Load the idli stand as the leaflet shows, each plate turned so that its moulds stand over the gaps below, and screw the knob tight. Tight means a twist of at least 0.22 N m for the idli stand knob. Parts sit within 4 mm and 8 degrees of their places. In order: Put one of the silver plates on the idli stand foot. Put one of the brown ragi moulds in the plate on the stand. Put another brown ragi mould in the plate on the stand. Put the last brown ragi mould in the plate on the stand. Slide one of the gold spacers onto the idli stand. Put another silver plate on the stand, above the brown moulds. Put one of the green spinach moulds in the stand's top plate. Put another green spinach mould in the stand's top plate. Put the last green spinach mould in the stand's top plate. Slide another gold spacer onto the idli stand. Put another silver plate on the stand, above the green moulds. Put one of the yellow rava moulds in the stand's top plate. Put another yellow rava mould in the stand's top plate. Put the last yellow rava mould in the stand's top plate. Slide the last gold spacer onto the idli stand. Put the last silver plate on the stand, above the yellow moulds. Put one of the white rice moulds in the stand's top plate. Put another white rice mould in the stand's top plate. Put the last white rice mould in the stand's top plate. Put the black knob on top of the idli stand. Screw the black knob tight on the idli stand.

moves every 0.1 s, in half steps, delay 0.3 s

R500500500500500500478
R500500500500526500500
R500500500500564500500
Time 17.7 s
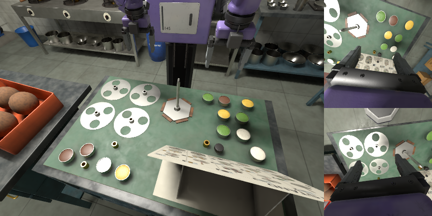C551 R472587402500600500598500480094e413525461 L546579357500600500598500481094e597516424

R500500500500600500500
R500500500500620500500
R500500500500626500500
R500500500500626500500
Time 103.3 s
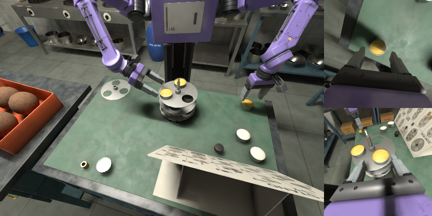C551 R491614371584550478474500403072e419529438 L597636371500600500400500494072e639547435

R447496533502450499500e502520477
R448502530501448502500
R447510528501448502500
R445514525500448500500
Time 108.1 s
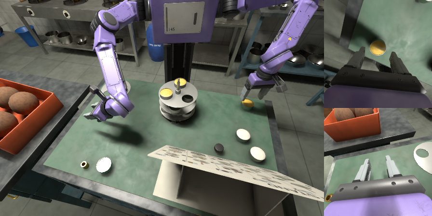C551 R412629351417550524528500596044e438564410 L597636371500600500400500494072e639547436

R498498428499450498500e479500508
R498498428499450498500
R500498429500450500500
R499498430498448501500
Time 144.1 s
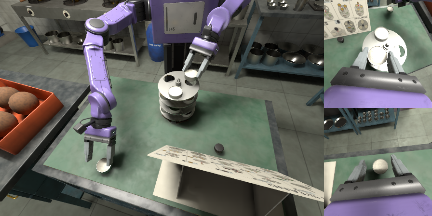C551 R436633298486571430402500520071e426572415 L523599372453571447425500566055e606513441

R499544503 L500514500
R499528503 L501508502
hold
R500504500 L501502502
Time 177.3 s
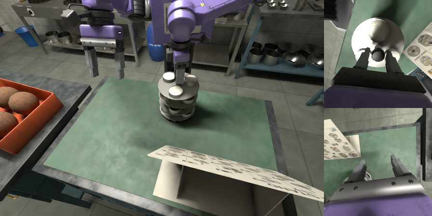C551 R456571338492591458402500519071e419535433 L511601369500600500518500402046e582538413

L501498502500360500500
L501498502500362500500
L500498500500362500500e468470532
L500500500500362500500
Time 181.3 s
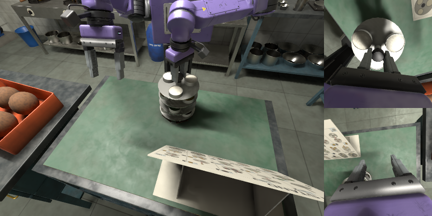C551 R456571338492591458402500519071e419535433 L511601369500600500416500445034e586548408

L501500502500638500500
L501500502500638500500e496556490
L501500502500638500500
L501500502500638500500e489554493
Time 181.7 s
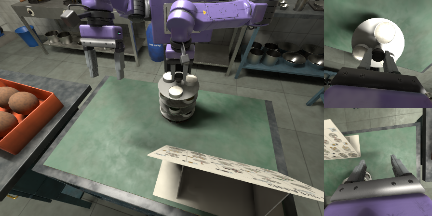C551 R456571338492591458402500519071e419536433 L511601369500600500402500522034e586556406

L501500502500638500500
L501500502500640500500
L501500502500640500500e485550498
L501500502500632500500
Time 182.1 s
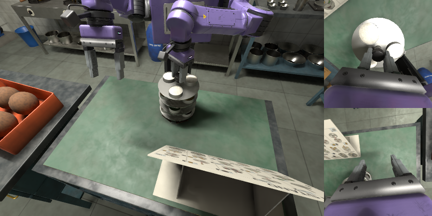C551 R456571338492591458402500519071e419536433 L511601369500600500448500585034e585565404

L501500502500594500500
L501500502500552500500
hold
hold
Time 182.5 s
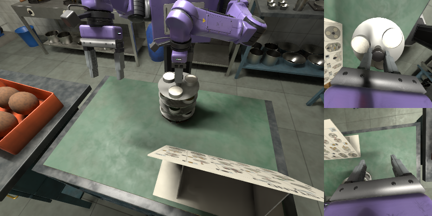C551 R455571338492591458402500519071e419536433 L511601369500600500522500598034e583573404

hold
L498500501503502501521
hold
hold
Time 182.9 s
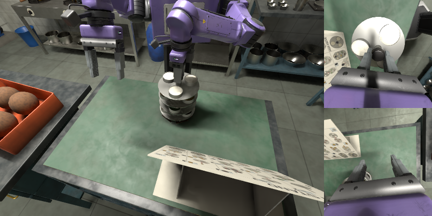C551 R456571338492591458402500519071e419536432 L511601369500600499535500594034e582575404

hold
L501498502
L501488502
L504472502
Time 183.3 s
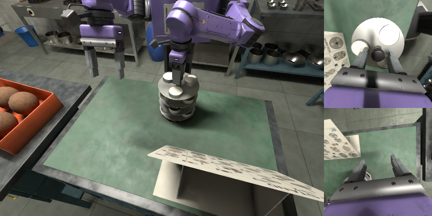C551 R456571338492591458402500519071e419536433 L511601369500600501536499593056e582575404

L514452503500496500500
L525436506500492500500
L541432510500480500500
L556436514500472500500e555446506
L569442516500464500500e566450508
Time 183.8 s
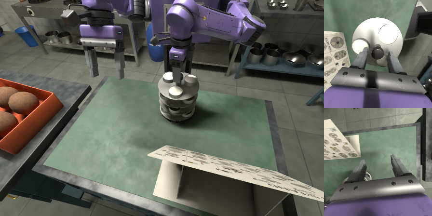C551 R456571338492591458402500519071e419536433 L512597370500600501536499593056e582572404

L573446518500462500500
L572452517500464500500
L564458516502468499500
L551466513502478499500
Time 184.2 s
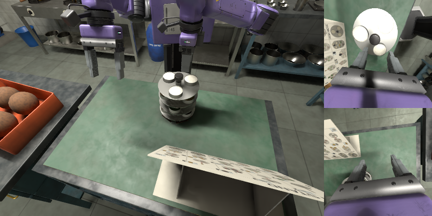C551 R456571338492591458402500519071e419536433 L520586372500600500523500597056e590562405

L539474509
L522484505
hold
L503498501
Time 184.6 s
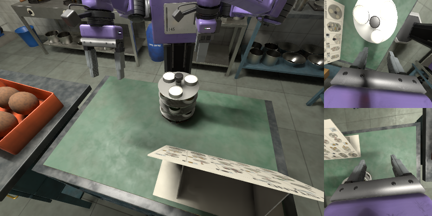C551 R456571338492591458402500519071e419536433 L531579375499600500504500600056e601555408

hold
hold
hold
hold
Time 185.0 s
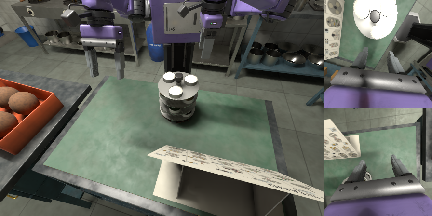C551 R456571338492591458402500519071e419536433 L533577375500600500502500600056e604553409

hold
hold
hold
hold
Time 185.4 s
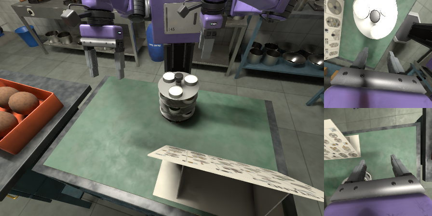C551 R456571338492591458402500519071e419536433 L533577375500600500502500600056e604553409

hold
hold
hold
hold
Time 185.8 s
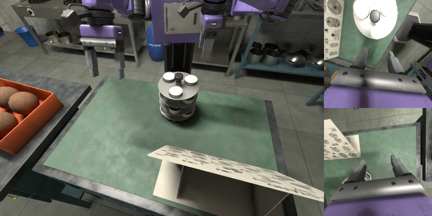C551 R456571338492591458402500519071e419536433 L533577375500600500502500600056e604553409

done
